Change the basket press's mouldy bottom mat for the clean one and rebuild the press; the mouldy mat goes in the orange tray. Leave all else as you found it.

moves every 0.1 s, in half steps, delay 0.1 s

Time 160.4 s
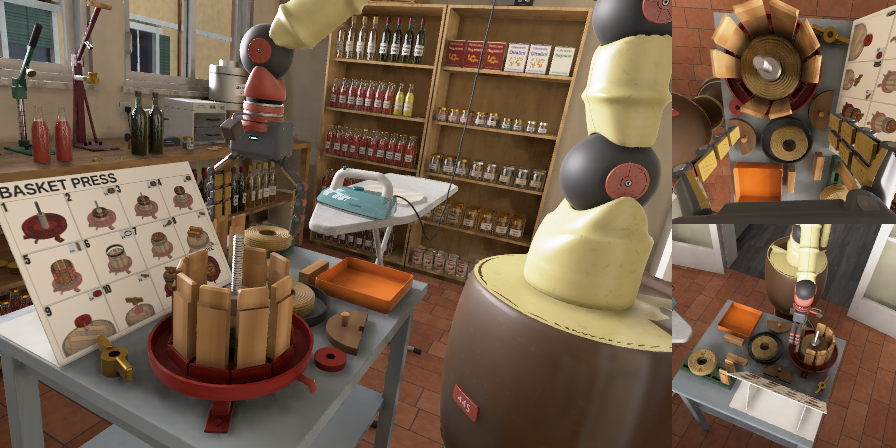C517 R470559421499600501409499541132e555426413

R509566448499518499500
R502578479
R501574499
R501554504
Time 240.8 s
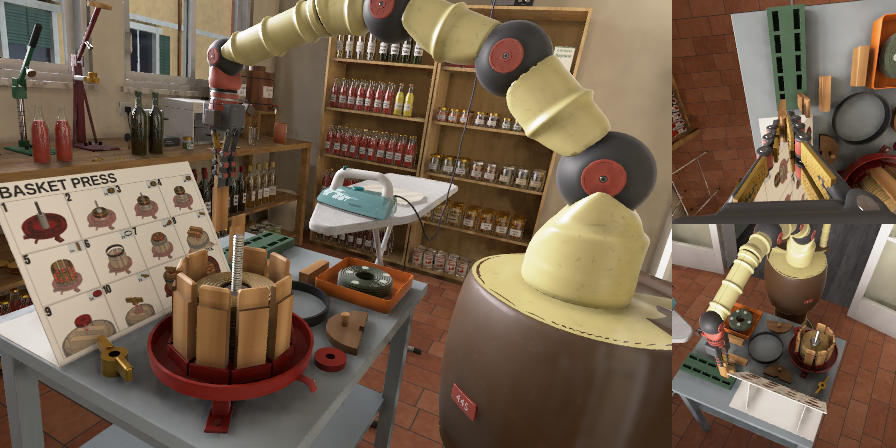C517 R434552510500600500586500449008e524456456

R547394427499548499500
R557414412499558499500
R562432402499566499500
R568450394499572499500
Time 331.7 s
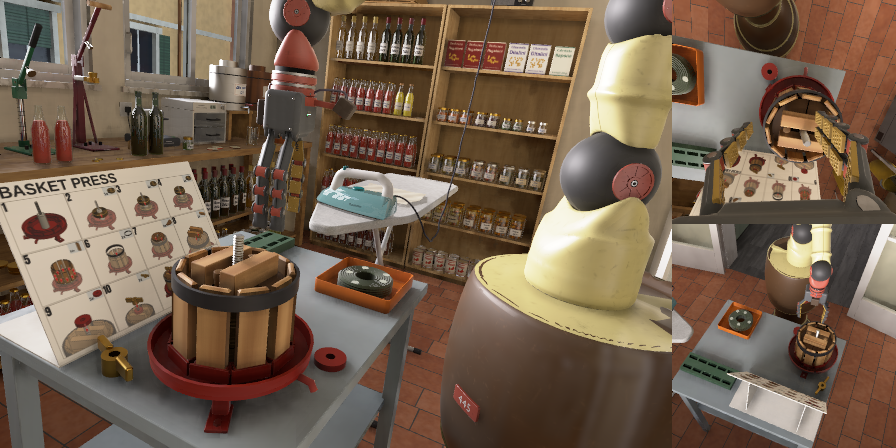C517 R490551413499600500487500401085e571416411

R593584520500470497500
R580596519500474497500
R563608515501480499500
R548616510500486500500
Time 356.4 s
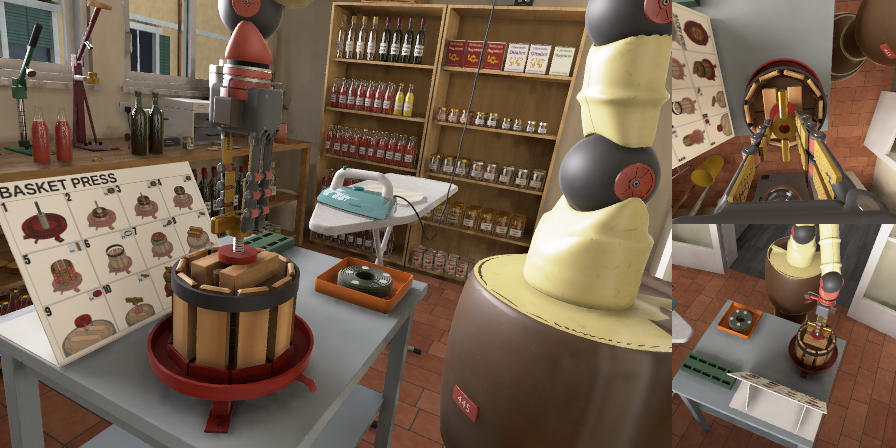C517 R467547403500600500589500454035e556421408

R500506500
R503506500
R503506500
R503506500
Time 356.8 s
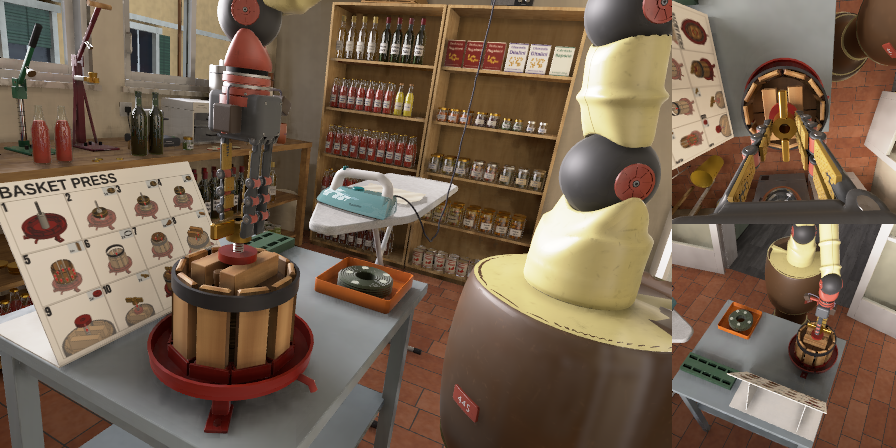C517 R467550403500600500589500454035e555422408

hold
R503494500
hold
hold
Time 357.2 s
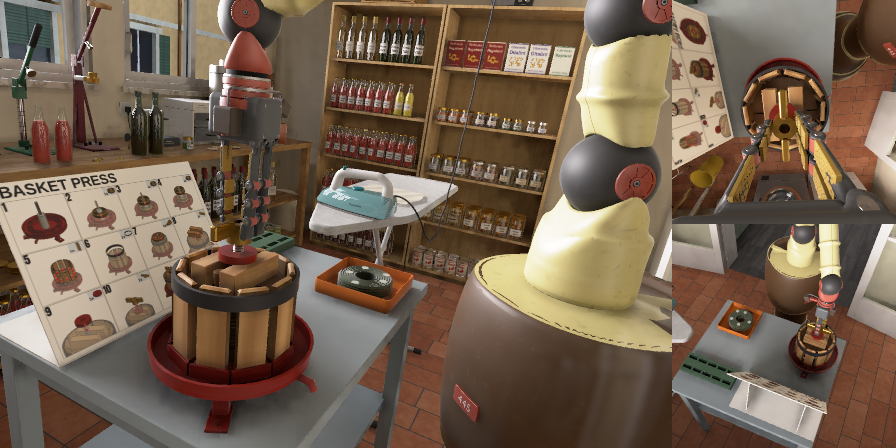C517 R467550403500600500589500454035e555422408

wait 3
R503496500500500500540
R503496500500500500540
R503496500500500500540
R503496500500500500540
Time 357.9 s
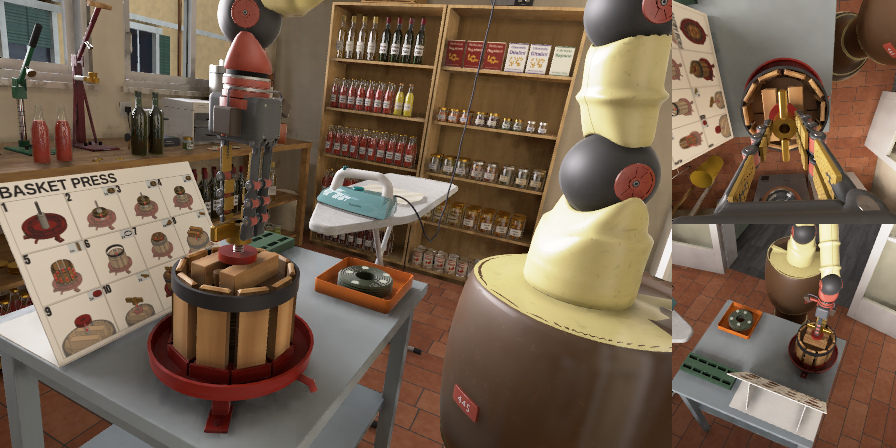C517 R467549403500600500589500454041e555422408

R503498500500500500540
R503498500500500500540
R503498500500500500540
R503498500500500500540
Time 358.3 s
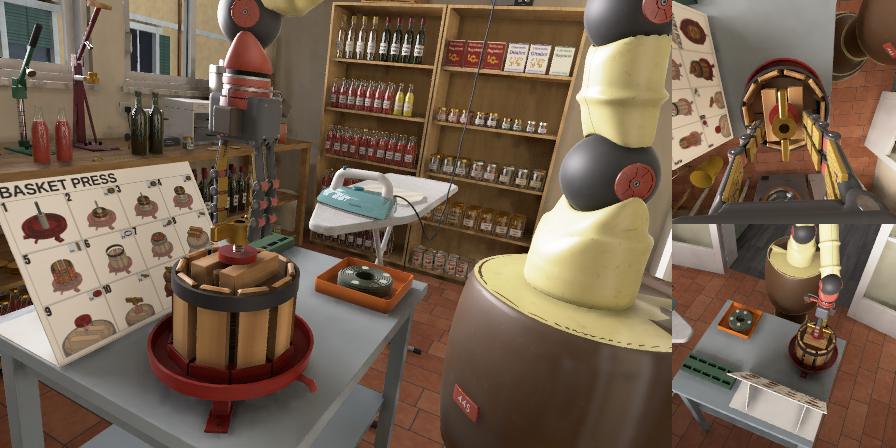C517 R467550403500600500589500454070e555422408

R503498500500500500540
R503496500500500500540
R503496500500500500540
R503496500500500500535
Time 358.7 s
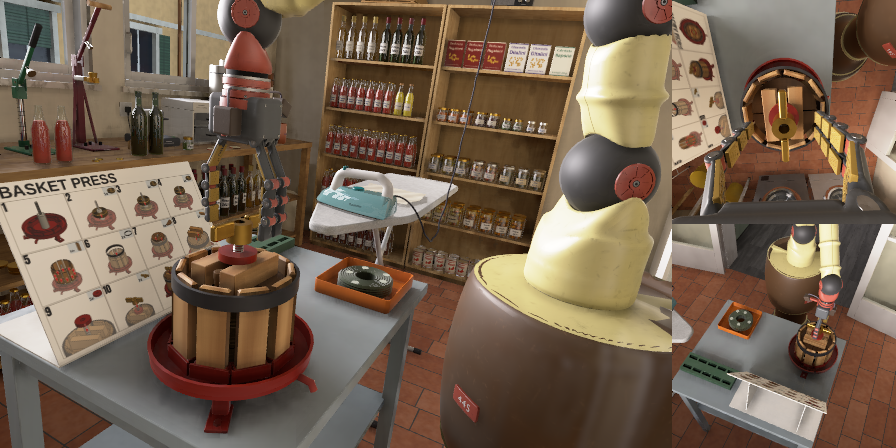C517 R467550403500600500589500454105e555422408

hold
hold
hold
hold
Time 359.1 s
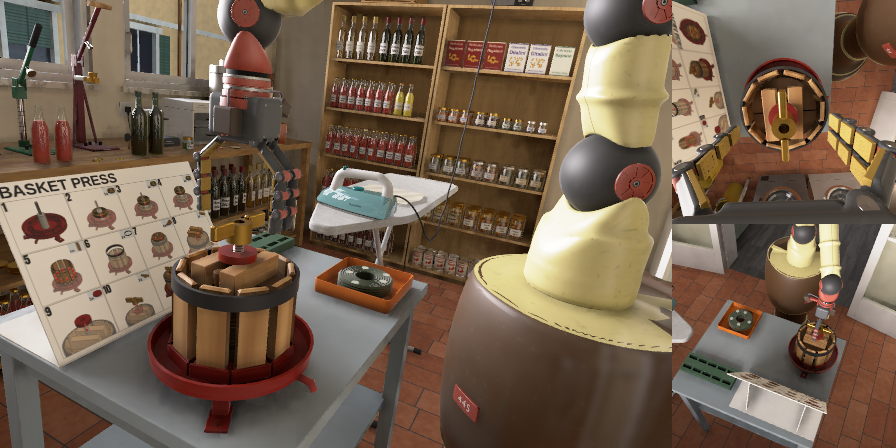C517 R467550403500600500589500454131e555422408

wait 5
R503500500
R504504499
R510510496
R519512494
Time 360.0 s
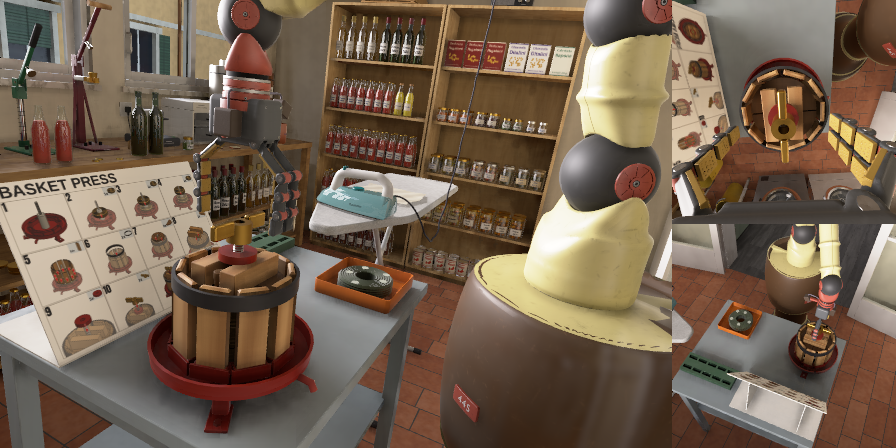C517 R468551403500600500589500454131e555422408

R529510493
R535504497
R544502509
R549502517
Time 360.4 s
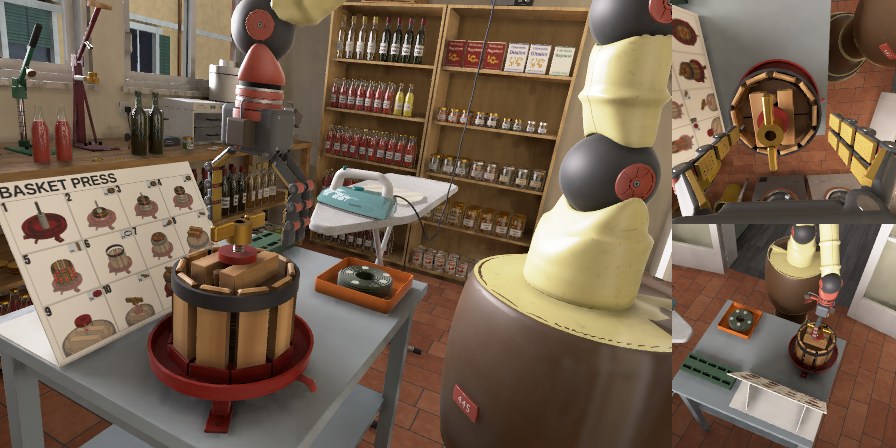C517 R474553403500600500589500454131e559421408

R549500520
R553498513
R559496499
R564498481
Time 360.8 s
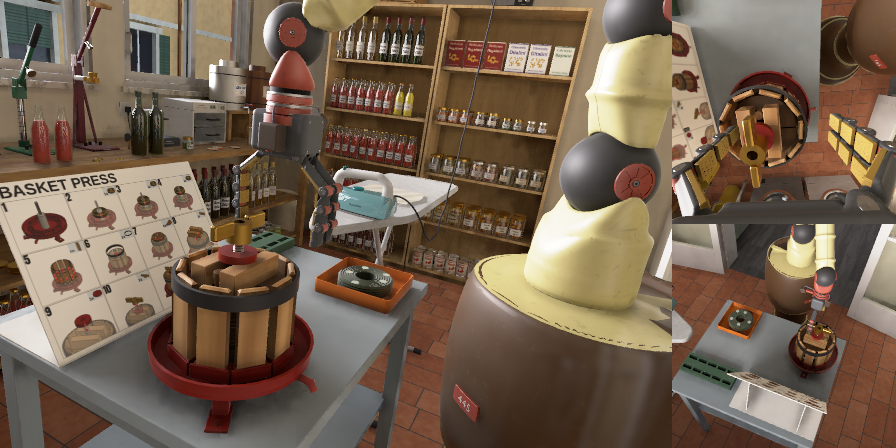C517 R485553405499600500589500454131e567418409

R560498456
R546498435
R517498421
R486498423
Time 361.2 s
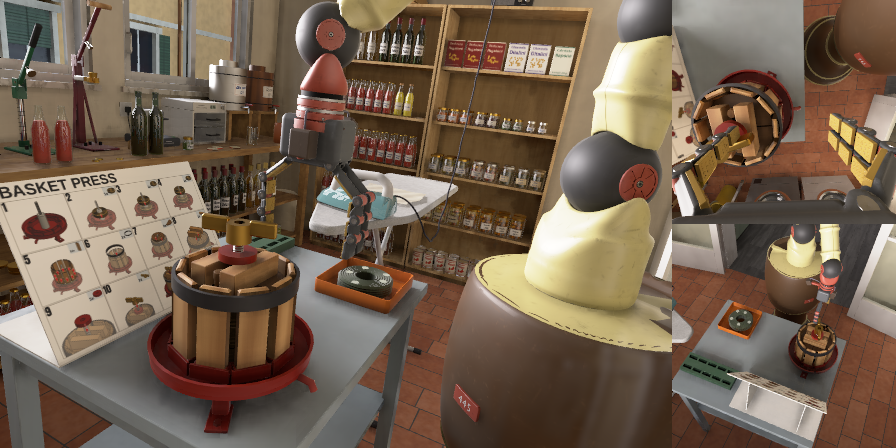C517 R493554392499600500589501454132e573416406

R454498436
R432498459
R423500490
R426498523
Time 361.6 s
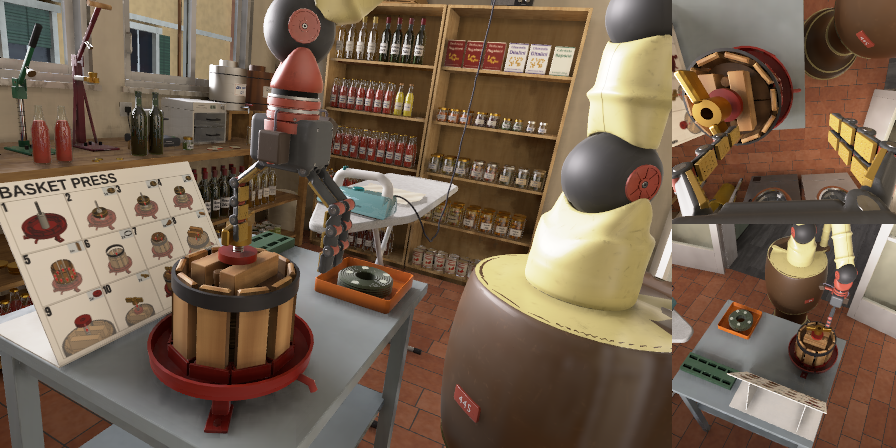C517 R479554385501600500589500454131e562420402

R441496554
R465496574
R495498583
R525498577
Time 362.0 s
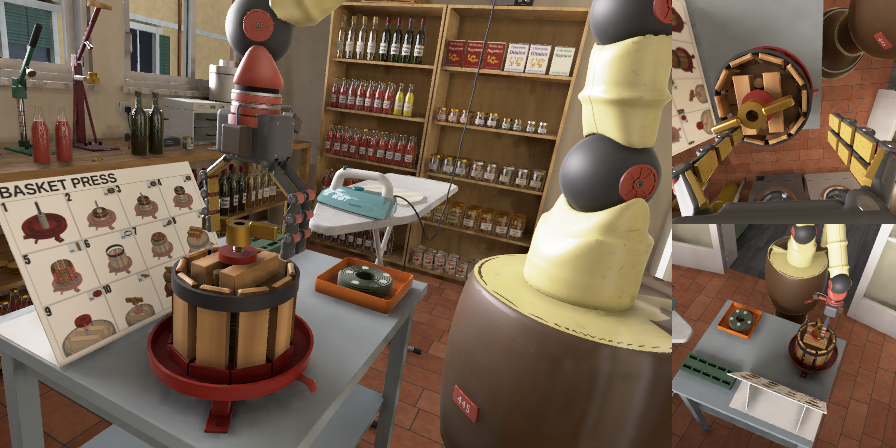C517 R473554397501600499589499455131e557422406

R556498560
R572498534
R582498503
R575498472
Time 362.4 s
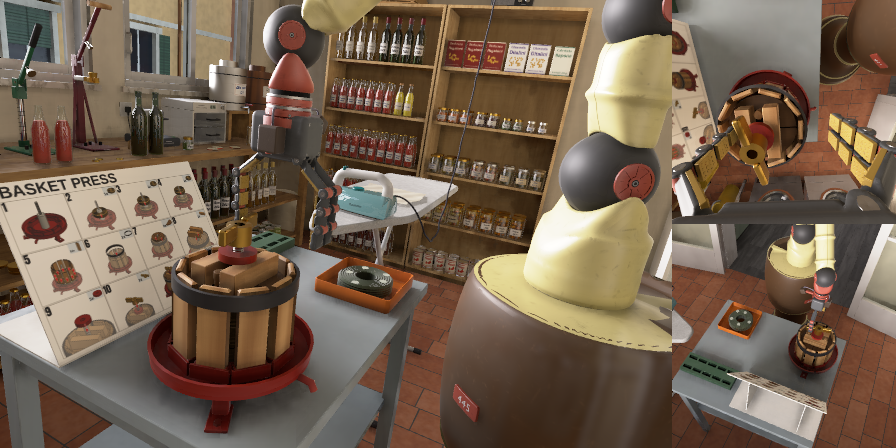C517 R485554405499600499589500455132e567418409

R559500443
R533500426
R502498419
R472498428
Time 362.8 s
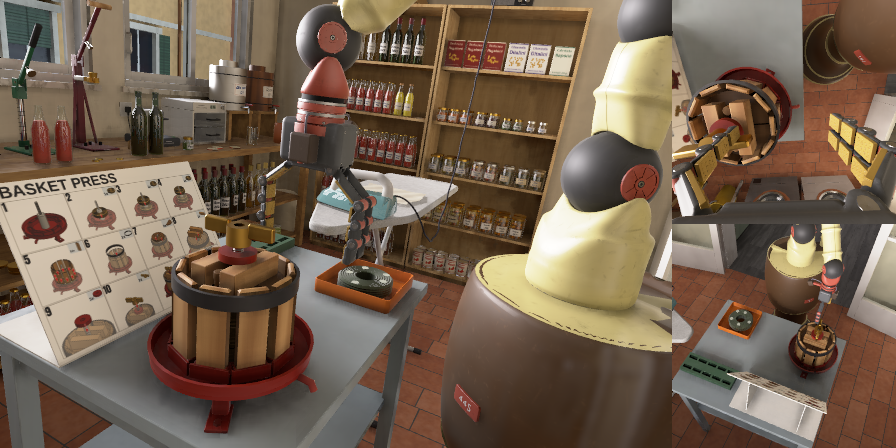C517 R493555392499600500589501454132e572417405

R443498447
R427498475
R422498507
R432498538
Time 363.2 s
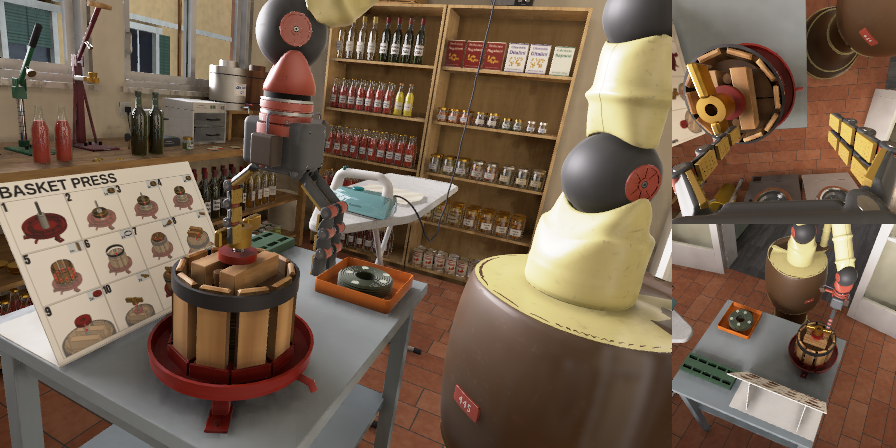C517 R480555385500600500589500454131e560421402

R451498565
R480498578
R511498583
R541498571
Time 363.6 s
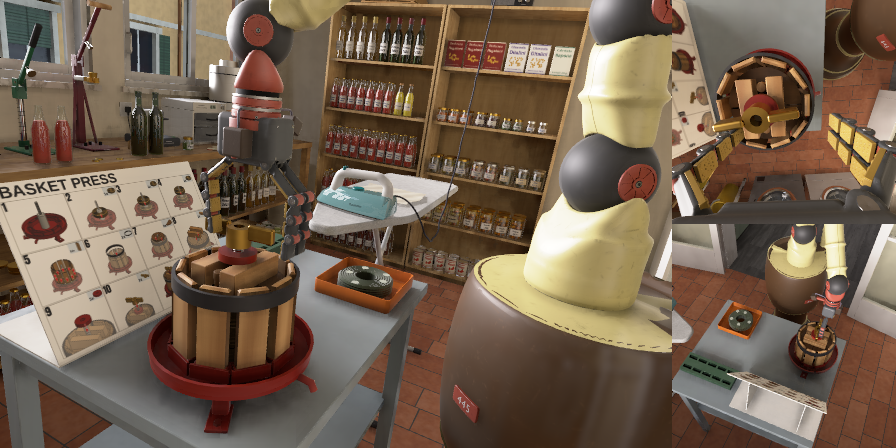C517 R474555399500600499589499455131e557422406

R565498549
R567498525
R544498509
hold
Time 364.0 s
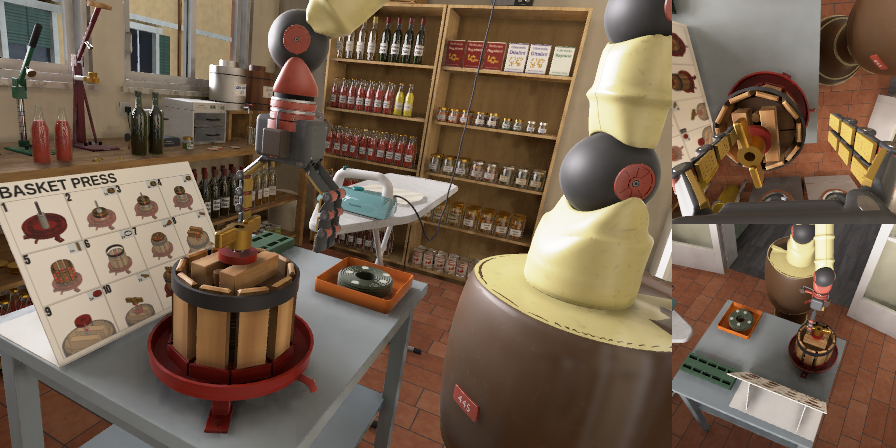C517 R485555406499600499589500455132e566419409

R500498500
hold
hold
hold
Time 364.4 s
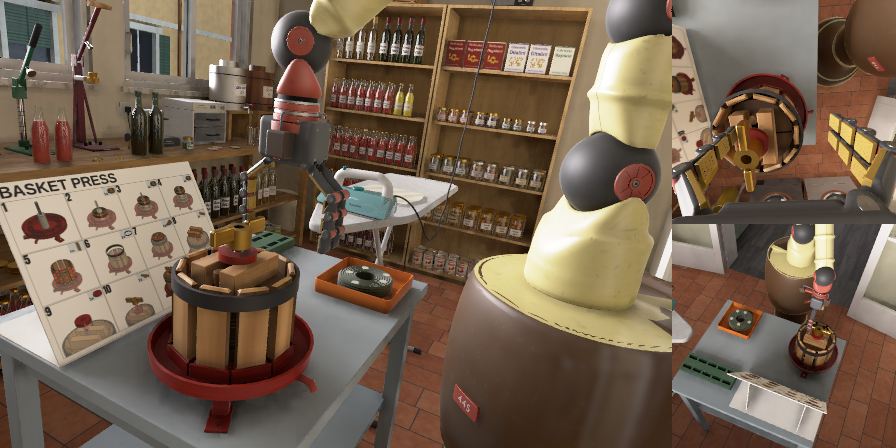C517 R485555406500600500589500454131e566419409

hold
R504496502
hold
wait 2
R530498483
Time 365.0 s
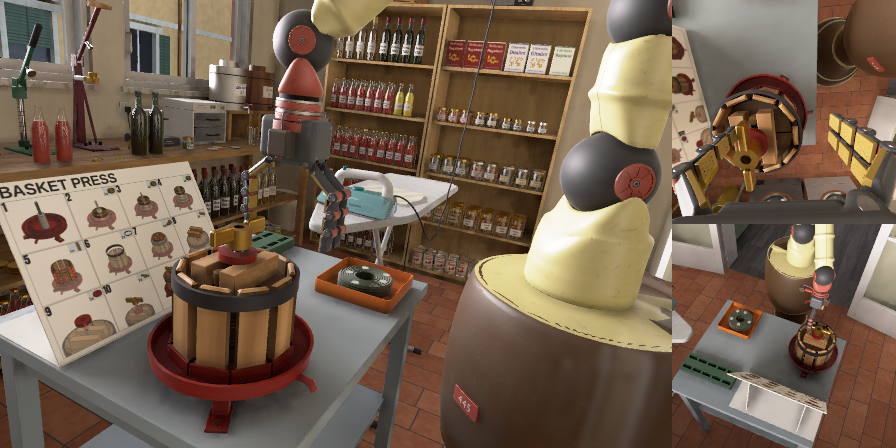C517 R485555406500600500589500454131e566419409

R555498462
R556498437
R533498423
R495498421
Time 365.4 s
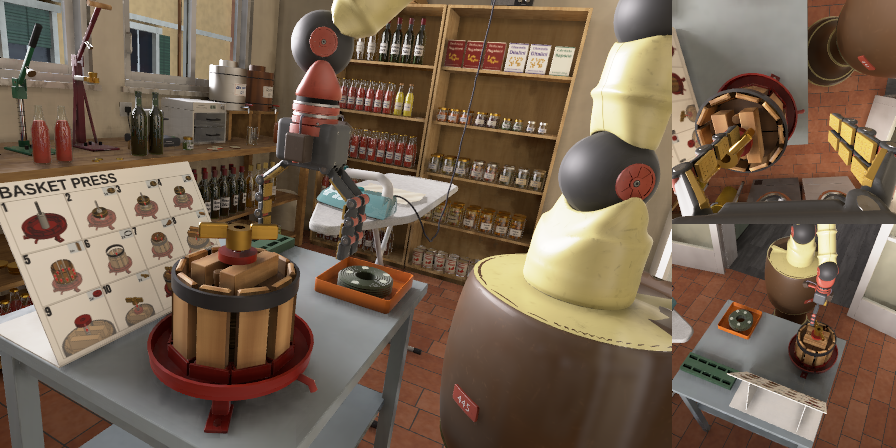C517 R493555397499600500589501454132e572417406

R464500429
R437500452499500499500
R426500479
R424498516
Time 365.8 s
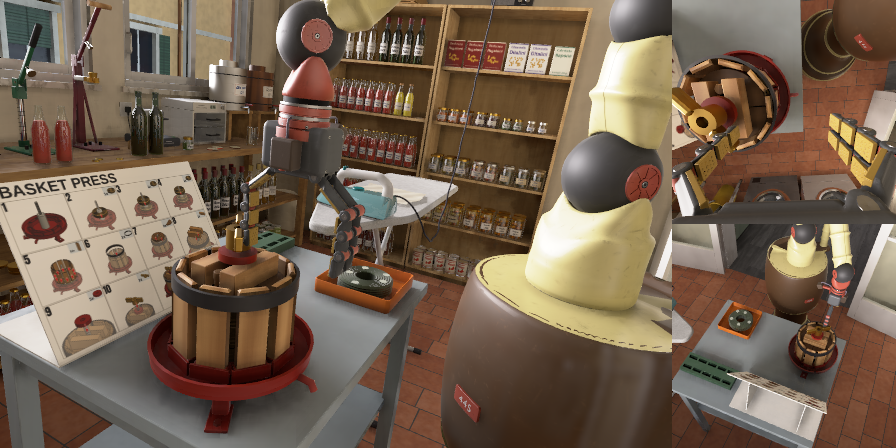C517 R485556385500600501589500454131e562420402

R435496544
R458496569
R484498580
R518498579
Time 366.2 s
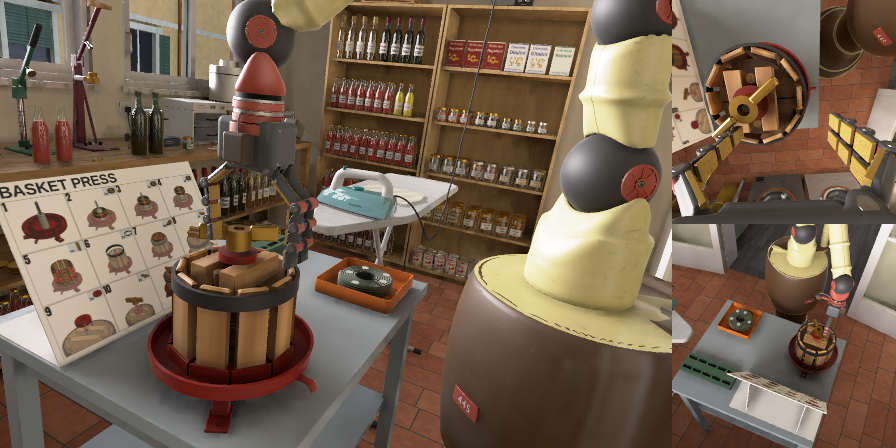C517 R473556394501600500589499454131e556422405

R546498567
R569498542
R580498516
R580498480
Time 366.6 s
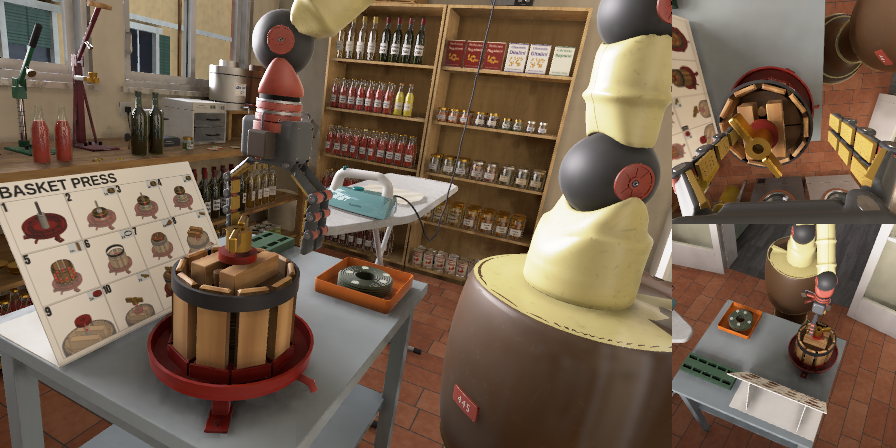C517 R482556405500600499589500454132e565419409

R565498453
R541500429
R511500421
R479500424
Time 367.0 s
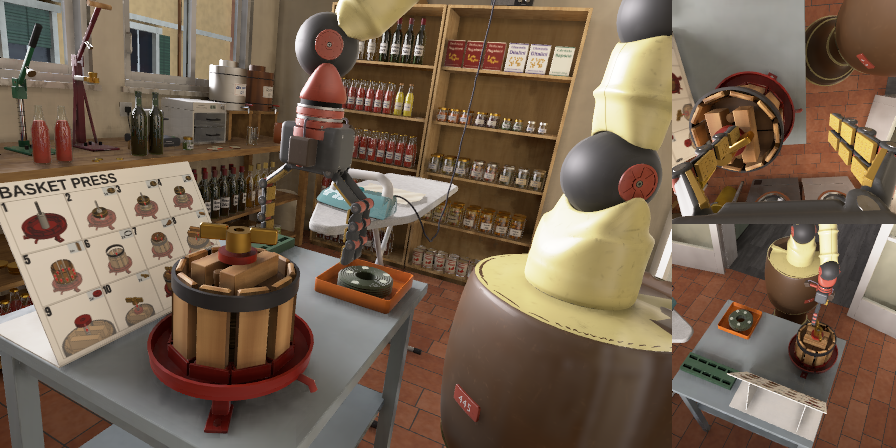C517 R494556395499600500589501454132e571417405

R451498439
R431498466
R422498496
R428498531
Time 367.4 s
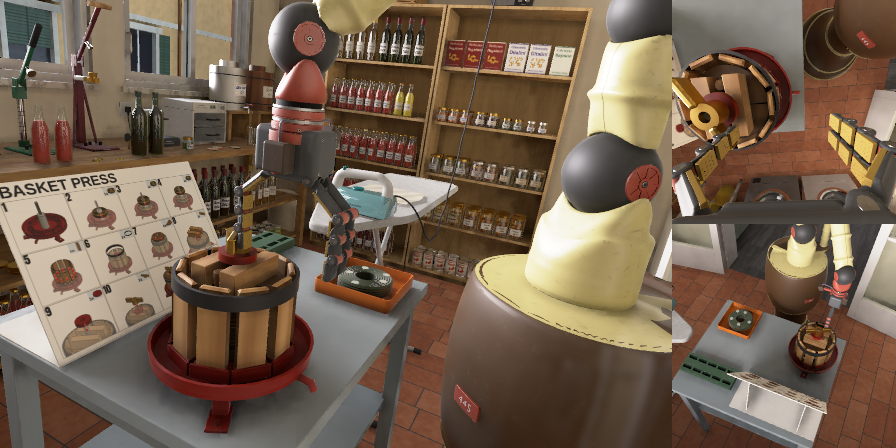C517 R483557384500600501589500454131e561421402

R443498556
R468498568
R492496568
R511496558
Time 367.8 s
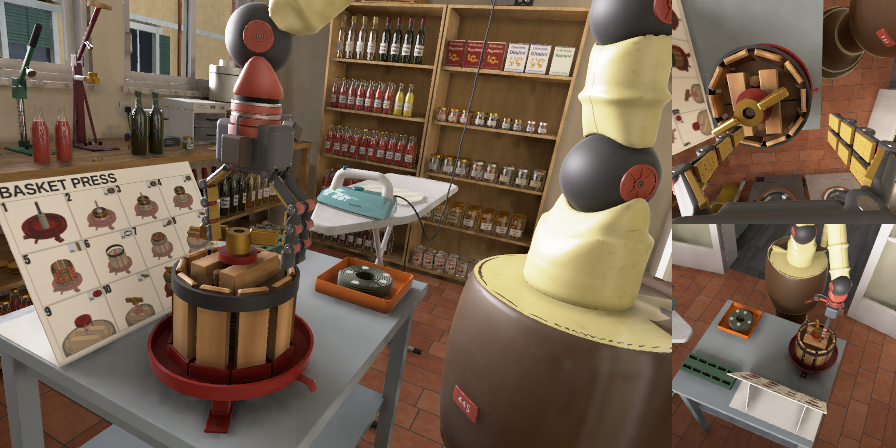C517 R473557395501600500589499454131e555423405

R521498546
R523498531
R521498519
hold
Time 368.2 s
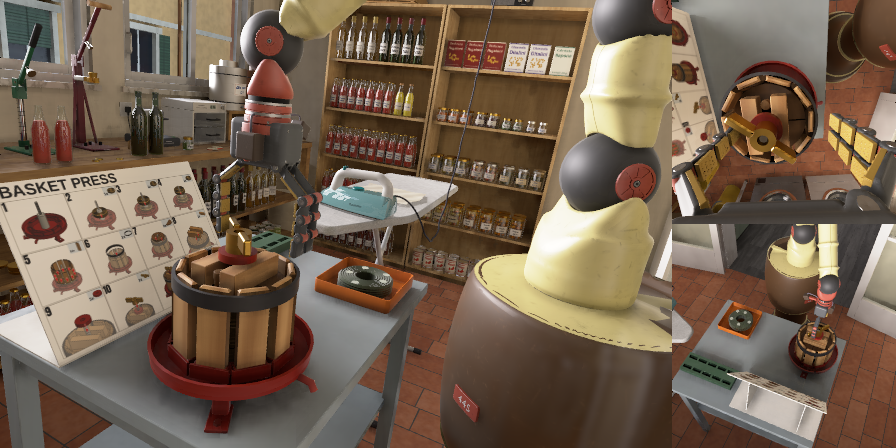C517 R476557403500600499589500454131e558422408

R506498503
hold
hold
hold
hold
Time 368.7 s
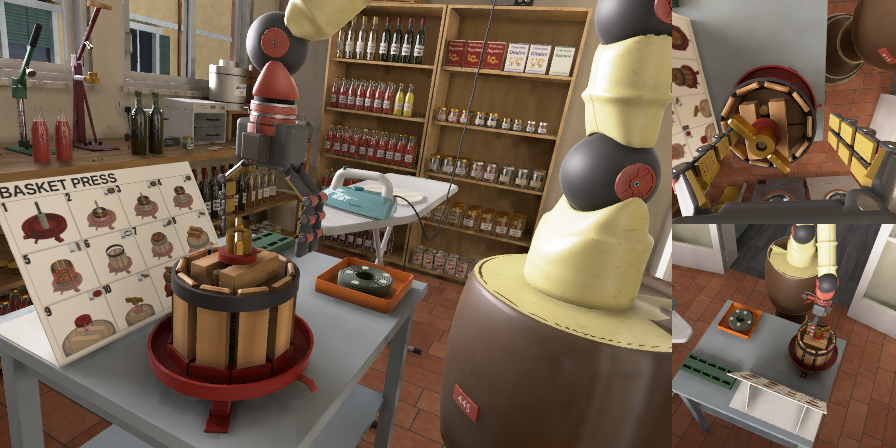C517 R477557404500600500589500454131e559421408

hold
R500498500
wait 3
R506498503
R510498505
R513498505
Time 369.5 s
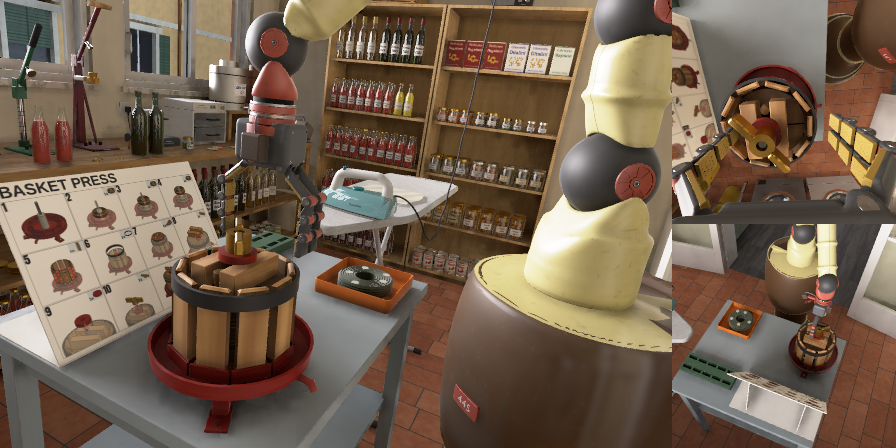C517 R477557404500600500589500454132e559421408

R514496506
R514496506
R514496506
R513498505
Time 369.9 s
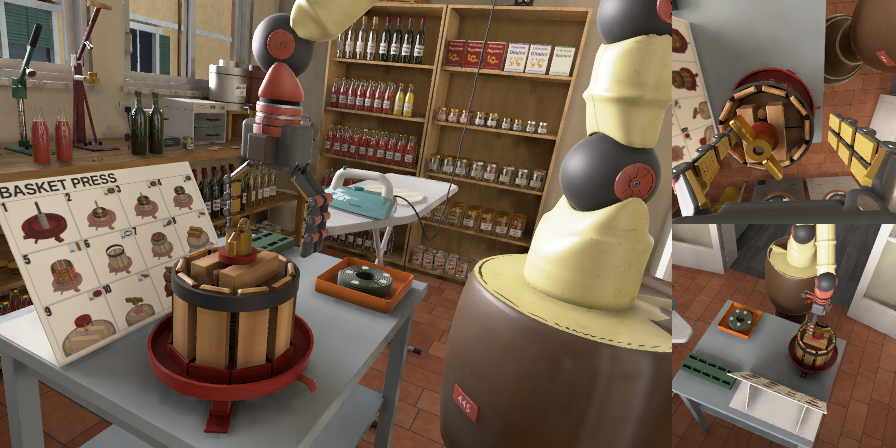C517 R479557405500600500589500454131e561421409

R514498503
R514498503
R514496503
R514496503
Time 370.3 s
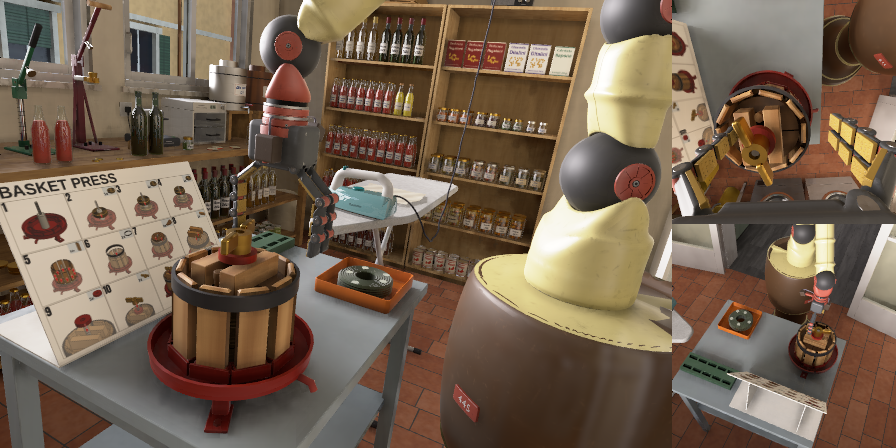C517 R481557406500600500589500454132e562420409

R514496501
R516498499
R516498499
R516498499
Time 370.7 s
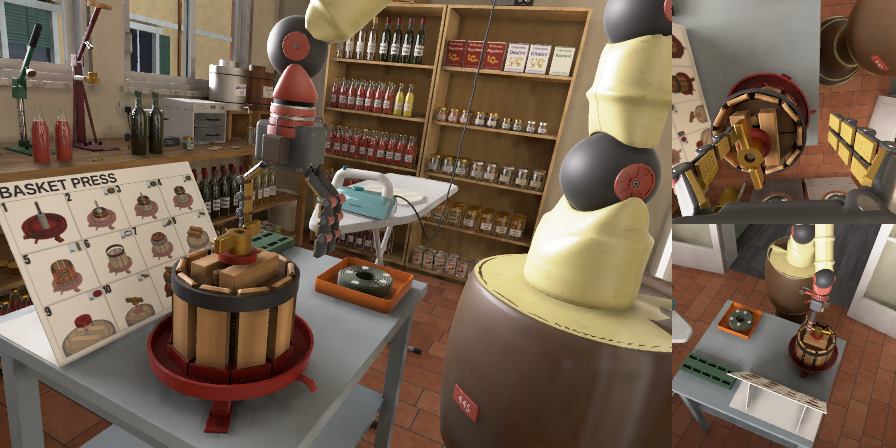C517 R484557406500600500589500454132e564419409

R513498499
R514498498
R514496498
R516496496
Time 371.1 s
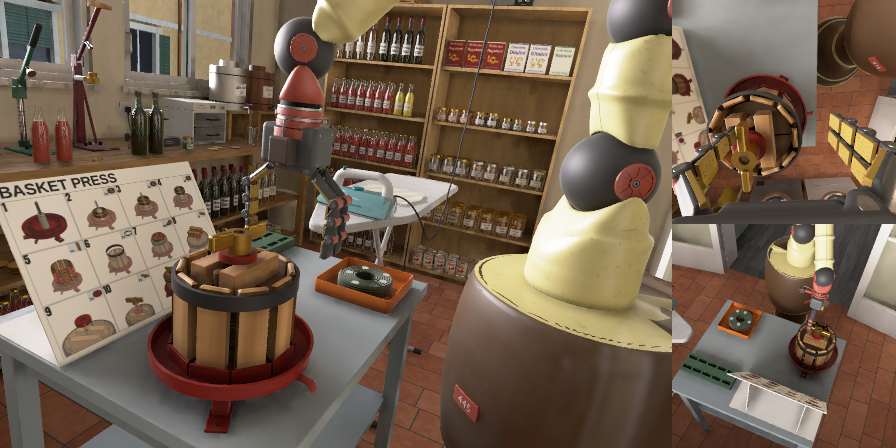C517 R486557405500600500589500454132e566419409

R514498495
R516498494
R517498492
R520498492
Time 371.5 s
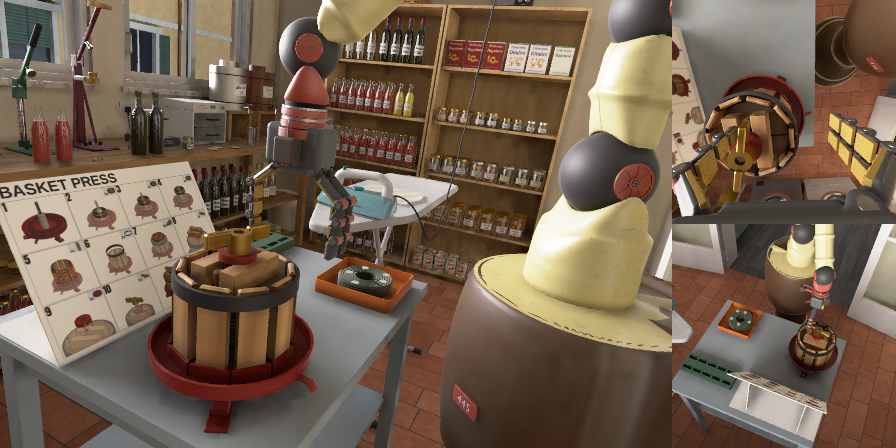C517 R487557405500600500589500454132e568418409

R503496500500500500500
hold
R500496503
hold
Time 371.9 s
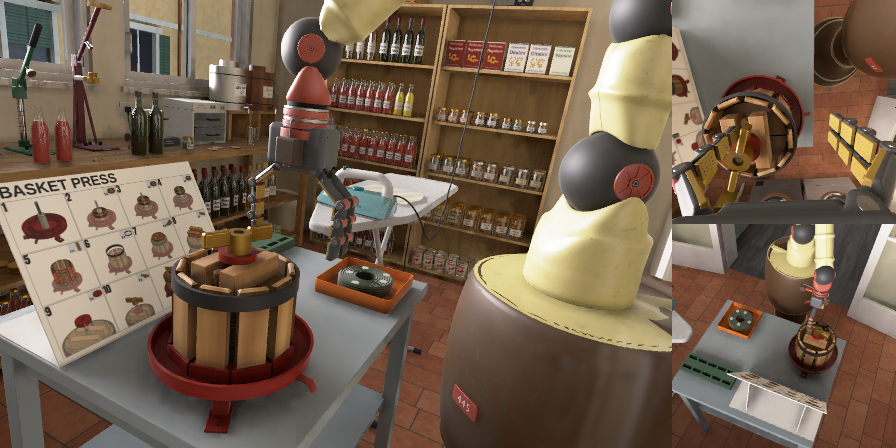C517 R488557405500600500589500454131e567419409

R500498500
hold
R501492501
R501474504
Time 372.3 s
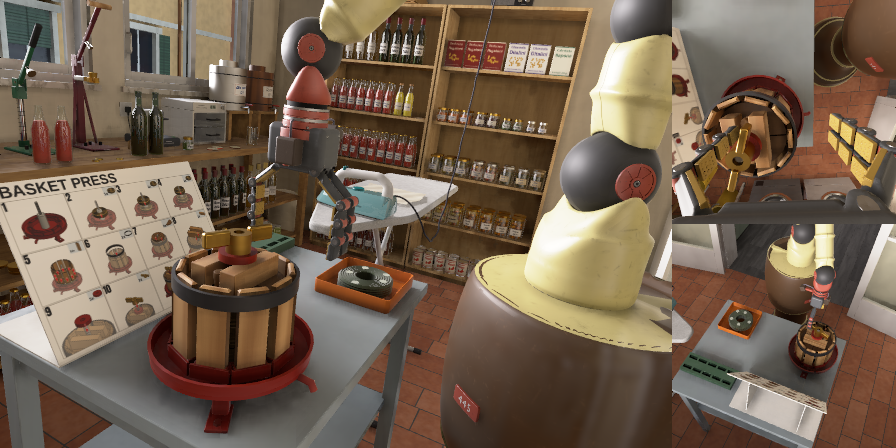C517 R488557405500600500589500454131e567419409

R501456504
R500440503500502500500
R504432502500510500500
R510426502500522500500
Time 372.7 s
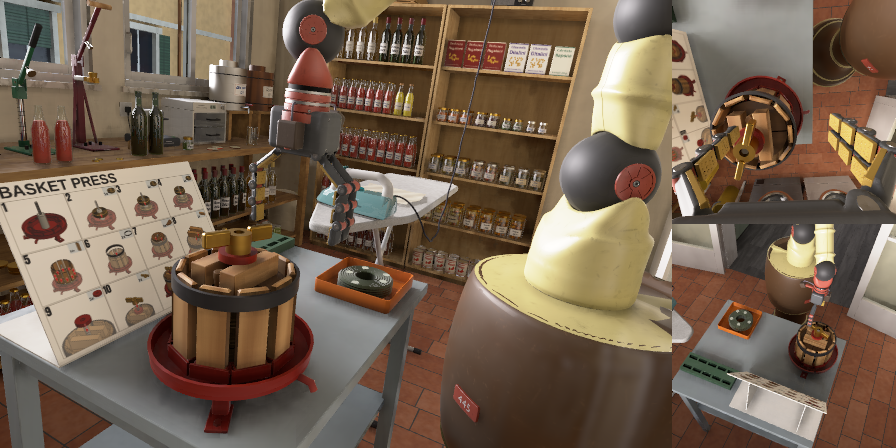C517 R488548405499600500588500453131e573416409

R523422501500538500500
R535418500501556499500
R544416500500566497500
R544420500499564499500
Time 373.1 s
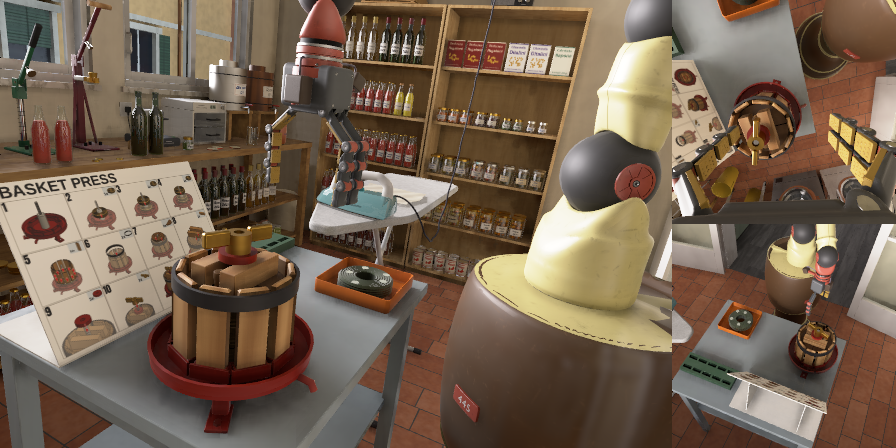C517 R492533405499600500570501429131e587412409

R537434501499554499500
R525454501501538499500
R516472499500524497500
R507484499499512499500
